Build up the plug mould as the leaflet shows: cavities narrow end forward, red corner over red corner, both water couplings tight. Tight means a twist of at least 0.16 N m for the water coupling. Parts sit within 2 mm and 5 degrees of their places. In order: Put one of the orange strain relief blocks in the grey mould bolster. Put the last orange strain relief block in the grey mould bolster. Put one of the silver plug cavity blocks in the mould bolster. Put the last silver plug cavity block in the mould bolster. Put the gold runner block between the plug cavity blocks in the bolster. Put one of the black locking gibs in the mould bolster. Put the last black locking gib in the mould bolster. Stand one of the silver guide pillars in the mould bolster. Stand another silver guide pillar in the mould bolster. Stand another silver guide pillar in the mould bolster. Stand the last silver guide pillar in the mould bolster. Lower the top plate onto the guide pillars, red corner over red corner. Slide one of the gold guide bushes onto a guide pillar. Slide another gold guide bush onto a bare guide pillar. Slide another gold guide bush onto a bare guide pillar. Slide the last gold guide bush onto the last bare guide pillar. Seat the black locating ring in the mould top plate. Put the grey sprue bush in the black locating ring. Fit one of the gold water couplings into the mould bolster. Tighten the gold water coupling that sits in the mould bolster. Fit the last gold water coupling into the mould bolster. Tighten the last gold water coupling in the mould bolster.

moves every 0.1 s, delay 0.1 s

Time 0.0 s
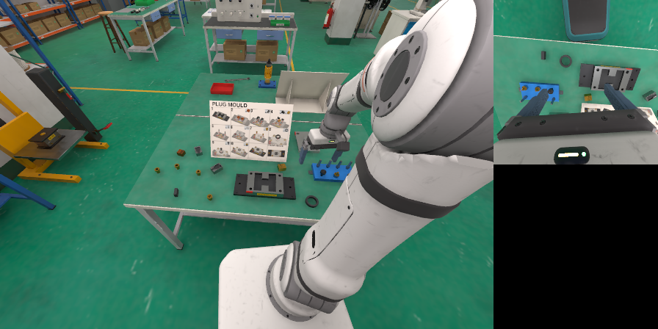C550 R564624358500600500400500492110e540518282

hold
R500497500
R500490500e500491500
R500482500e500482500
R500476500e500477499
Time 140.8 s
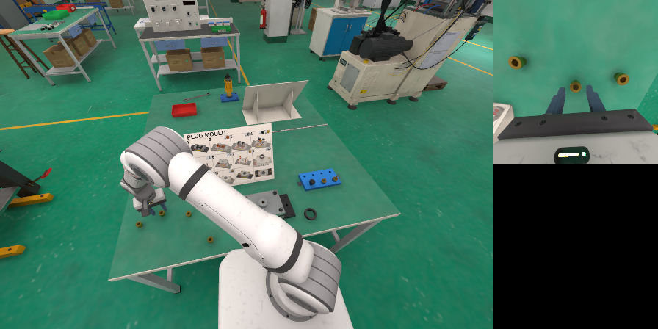C550 R402695343501600500411500455040e459569313

hold
hold
hold
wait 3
R500504500
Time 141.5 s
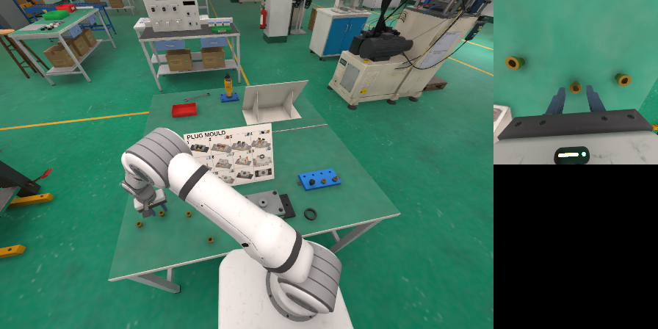C550 R402696343500600500411500455040e459570313

R500509500
R500510500
R500508500
R500504500
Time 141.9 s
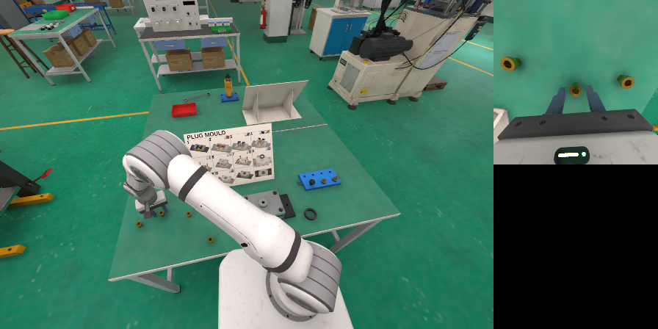C550 R402699343500600500411500455040e458572313

hold
R500500500
R500500500500500500460
hold
hold
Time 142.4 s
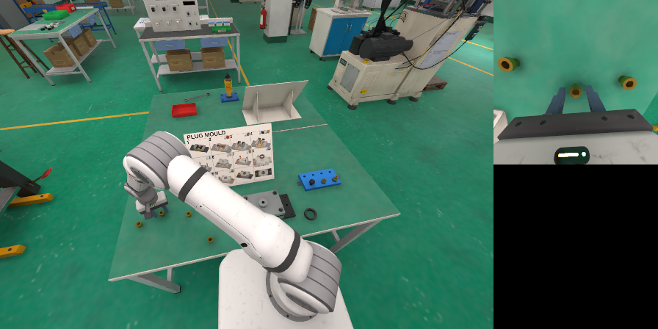C550 R402700343500600500411500455036e457573314

hold
hold
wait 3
R501493500
R504485501
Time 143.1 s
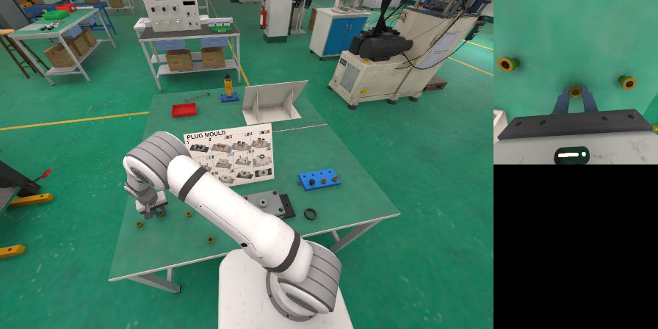C550 R402700343500600500411500455024e457573314

R515474502
R527469503
R538468505
R546473505
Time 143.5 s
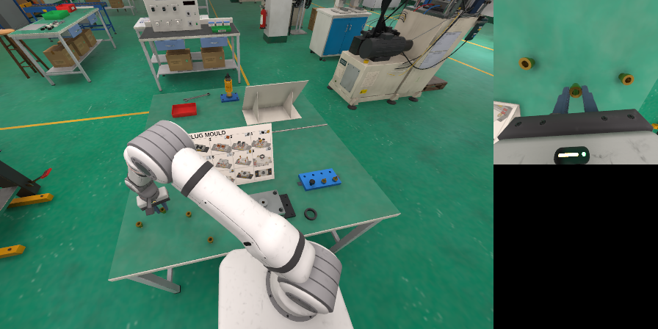C550 R408691344500600500411500455024e463564313

R550478506
R552482506
R553484506
R553486507
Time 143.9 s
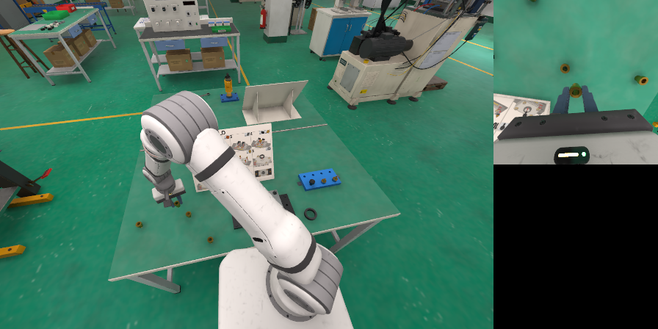C550 R428681347500600500411500455024e476550313

R553486507
R553486507
R554486506
R554487506
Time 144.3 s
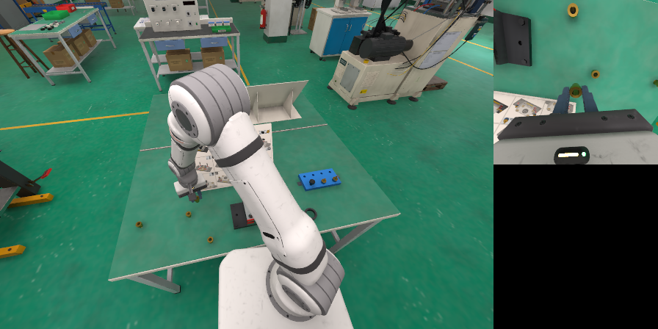C550 R450675350500600500411499455024e489540314

R554487507
R553487507
R553489507
R554492507
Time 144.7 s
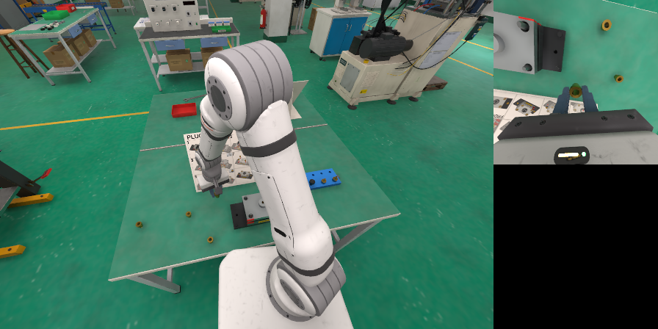C550 R472670352499600500411499455024e503533313

R552497507
R547502506
R535510505501500499500
R524515503
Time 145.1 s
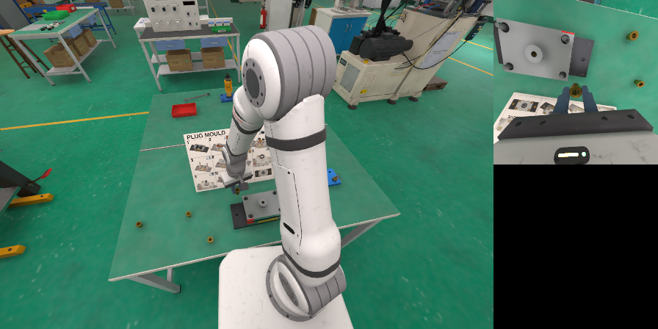C550 R493668355499600500411499455024e515529313

R513515502
R505511501
R501506500
hold
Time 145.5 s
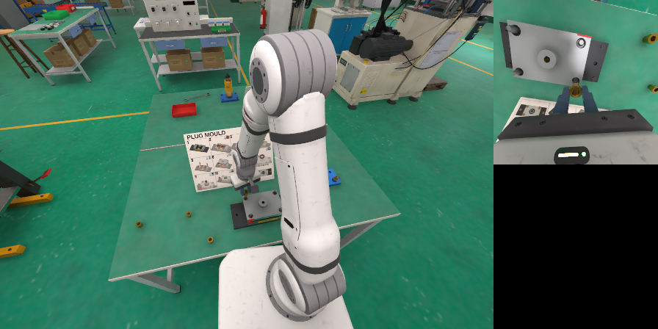C550 R500674355500600500411500455024e516532318

hold
hold
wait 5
R500504500
R500508500500500501500
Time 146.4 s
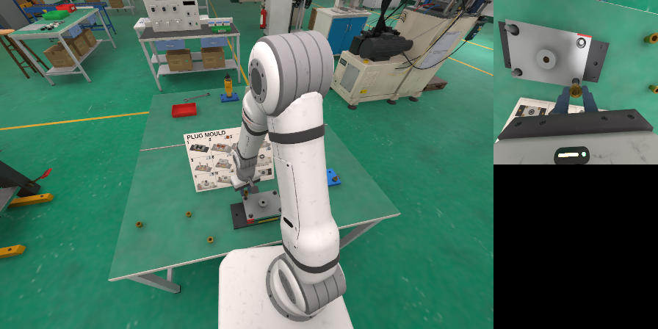C550 R500675356500600500411500455024e516532318

R500509500
R500508500
R500510500
R500513500
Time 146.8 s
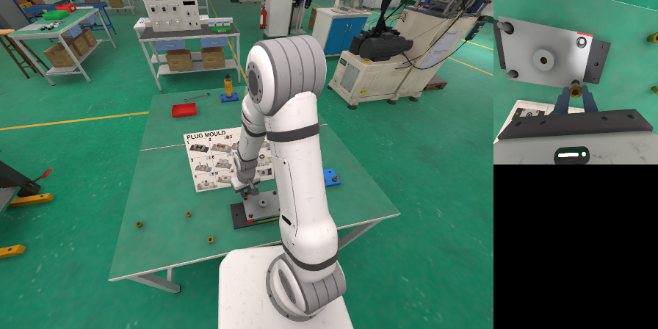C550 R500678356499600500411500455024e515534321

R500515500
R500514500
R500511500
R500508500
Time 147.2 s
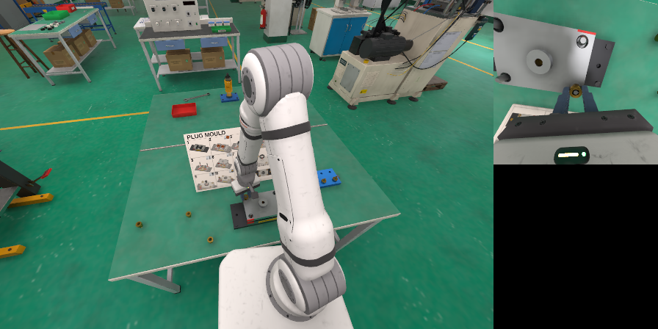C550 R500684356499600500411500455024e513538326

hold
hold
hold
R500500500500500500510
hold
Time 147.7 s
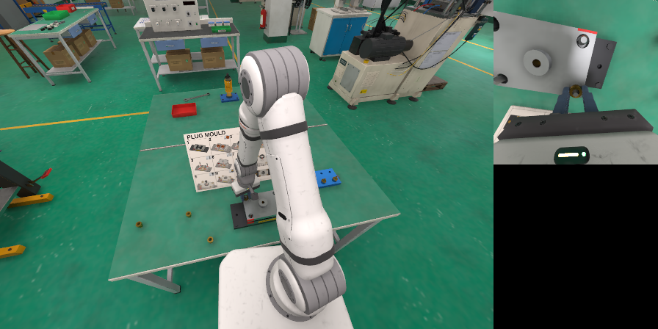C550 R500686356499600500411500455024e512539328

hold
hold
hold
hold
R500493499
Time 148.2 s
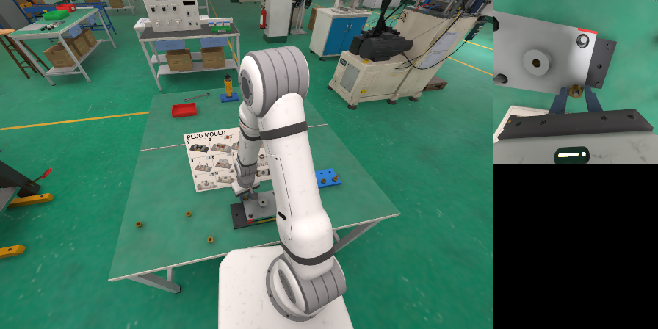C550 R500686356499600500411500455034e512539328

R499484499500500500507
R495475499
R488471497
R472474494
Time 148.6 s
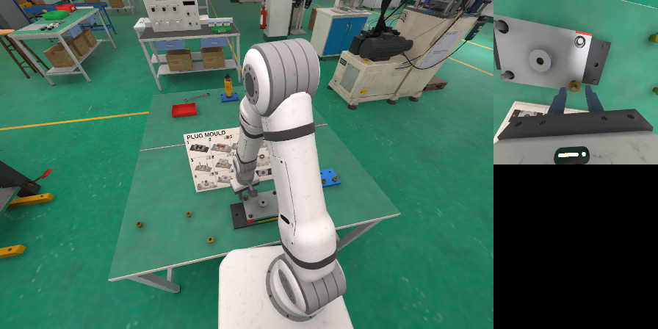C550 R499679355499600500411500455040e514535323

R458481491
R448490489
R445496488
R444502488
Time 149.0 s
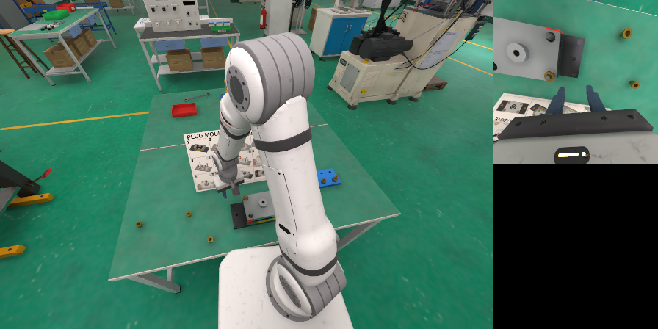C550 R481672352500600501411500455041e508532314

R443505488
R443507488
R444507488
R444507488
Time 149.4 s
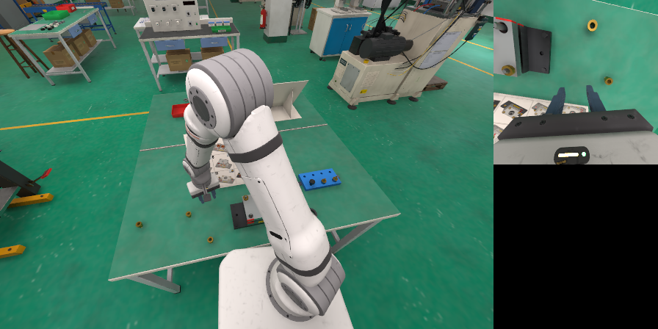C550 R458674347500600501411500455041e496536312

R443508488
R443508488
R444508488
R444507488
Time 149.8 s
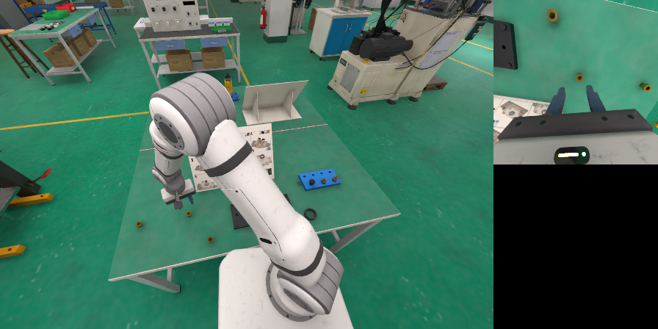C550 R434677342500600500411500455041e482543310

R444507488
R444508488
R444509488
R445510488
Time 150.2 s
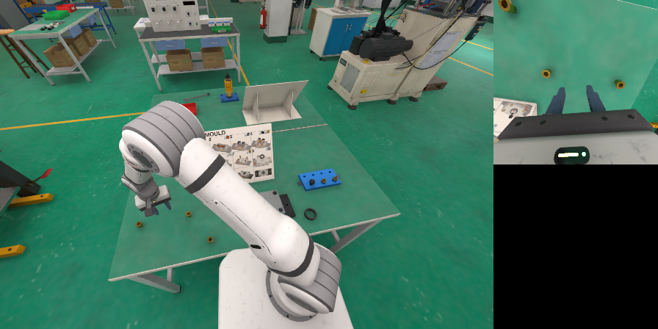C550 R411680337500600500411500455041e469552307

R446513489
R450518490
R455522491
R466524493
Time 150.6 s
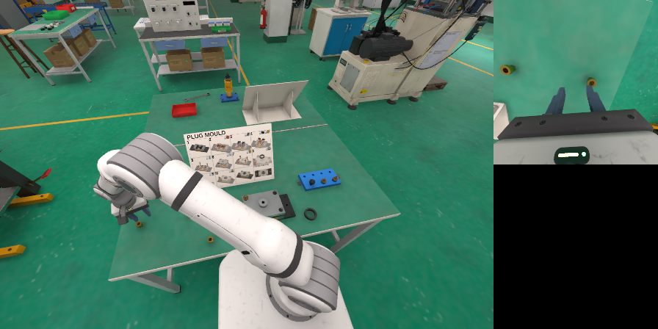C550 R389686332500600500411500455041e457566305

R478524495
R490519498
R496513500
R499506500
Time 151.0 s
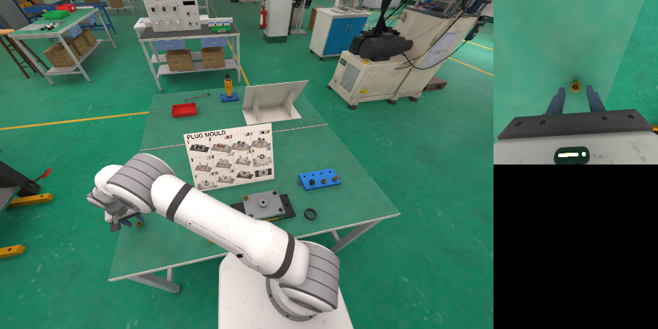C550 R381695330500600500411500455041e450578304

R500502500500500500500
hold
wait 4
R501504500
R501508500
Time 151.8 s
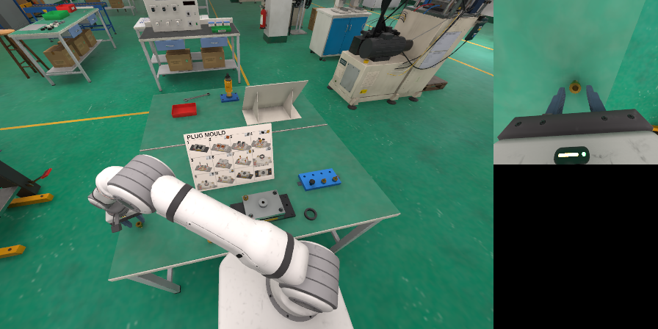C550 R381696330500600500411500455041e449580304

R501510500
R500508500
R500505500
hold
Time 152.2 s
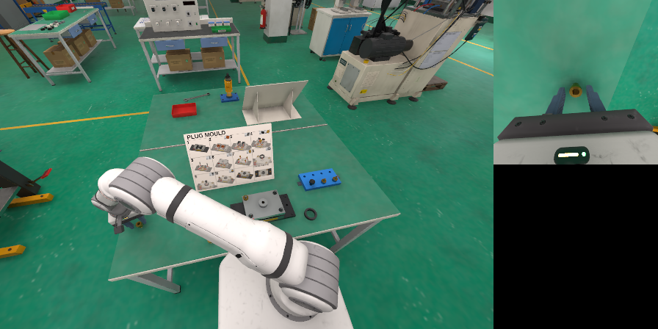C550 R381700330500600500411500455041e449582305

hold
R500499500499500500460
hold
R501500500500500500500
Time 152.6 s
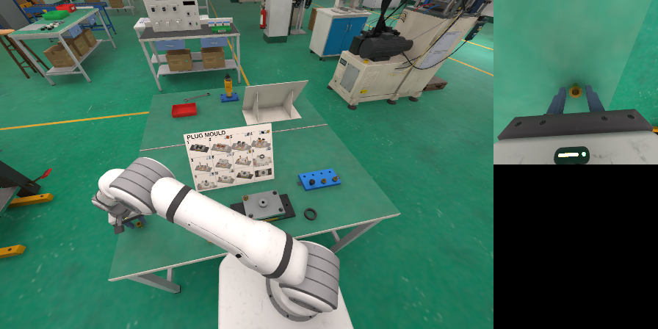C550 R381700330500600500411500455034e448582305

hold
hold
R500500500
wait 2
R501493500
R504484501
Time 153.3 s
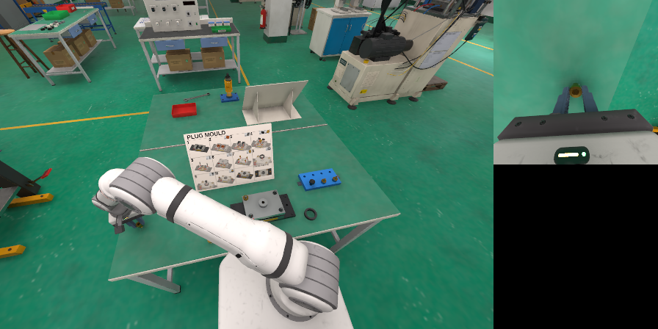C550 R381700330500600500411500455023e448582305

R516473504
R530468507
R543469509
R551476510
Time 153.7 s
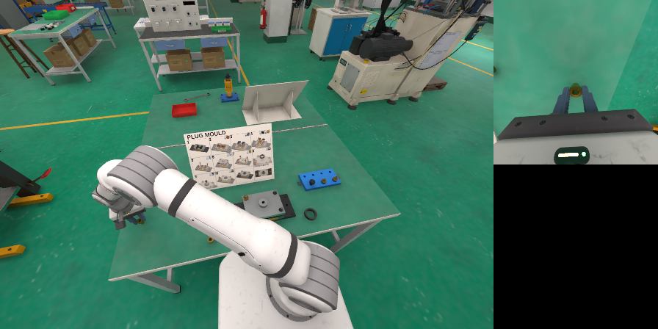C550 R388691332500600500411500455023e454572305

R555482511
R556486512
R557488512
R557490512
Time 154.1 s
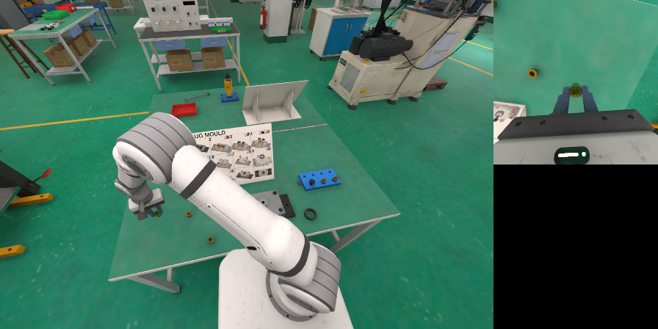C550 R409682336499600500411499455023e466556307

R557490512
R557491512
R557491512
R557491512
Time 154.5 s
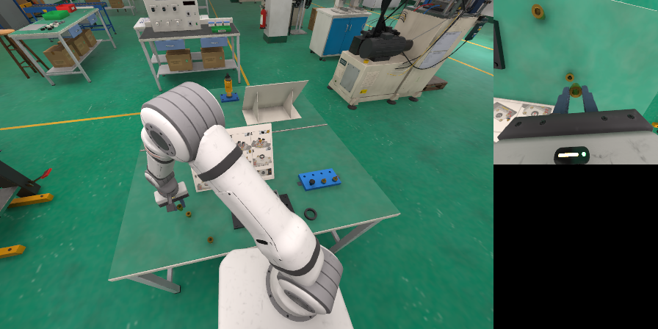C550 R433678341499600500411499455023e479545310

R557490513
R557490512
R557490512
R557491512
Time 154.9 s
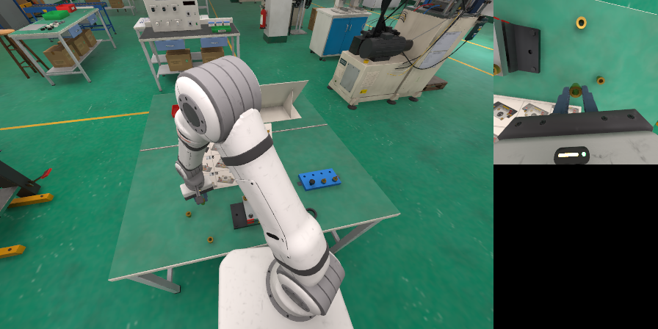C550 R457674346499600500411499455023e493537312

R557491513
R557491513
R557490512
R557490512
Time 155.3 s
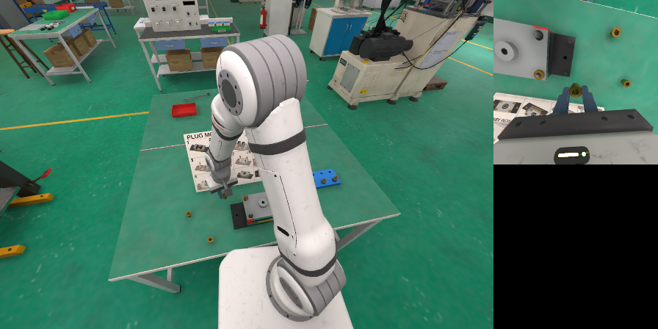C550 R480671351499600500411499455023e507532313

R557491513
R557491513
R558493513
R557496513
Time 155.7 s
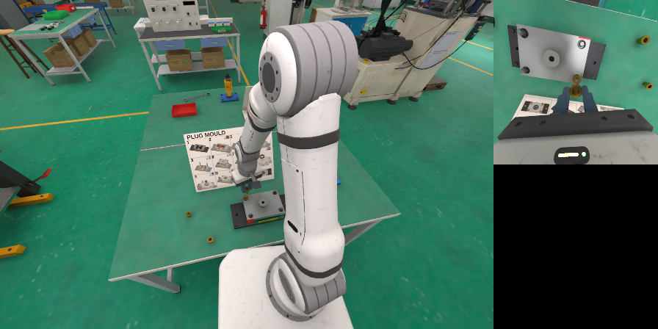C550 R504667356499600500411499455023e521528312

R555501513
R551507512
R540514509
R527519507
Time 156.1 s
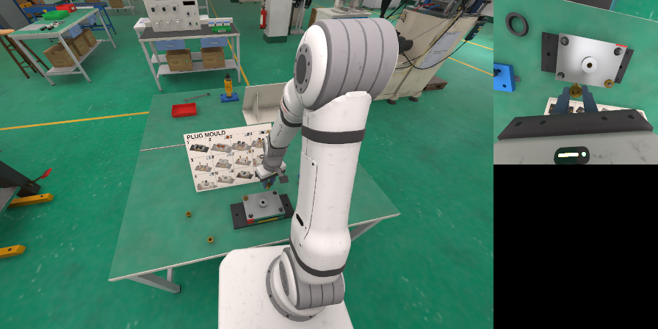C550 R527667361499600500411499455023e532528314

R514517505
R506512502501500499500
R502506500
hold
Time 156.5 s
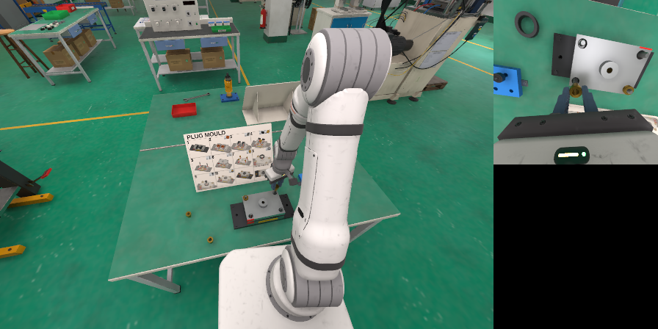C550 R534674363500600500411500455023e535532321

hold
hold
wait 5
R499504500
R499508500
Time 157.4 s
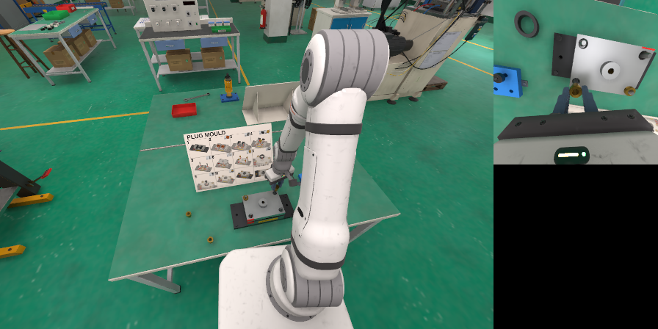C550 R534674363500600500411500455023e535532322

R500509500
R500508501
R500510500
R500514500
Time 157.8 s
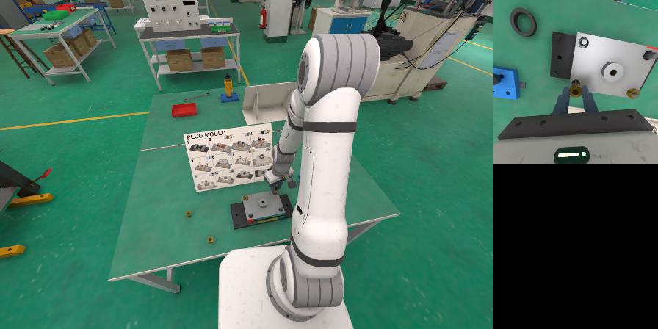C550 R534678363500600500411500455023e535534325

R500515500
R500514500
R500511500
R500508500
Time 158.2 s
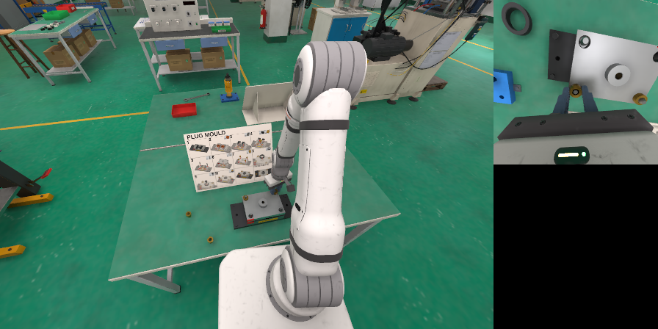C550 R534684363500600500411500455023e535538330

R500504500
hold
hold
R500500500500500500510
hold
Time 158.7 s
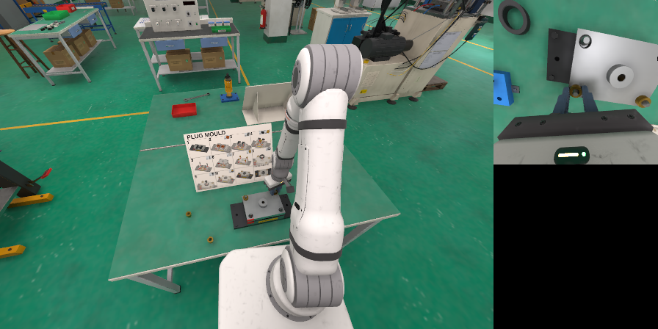C550 R534686363500600500411500455023e535539332

hold
hold
hold
hold
R500493499
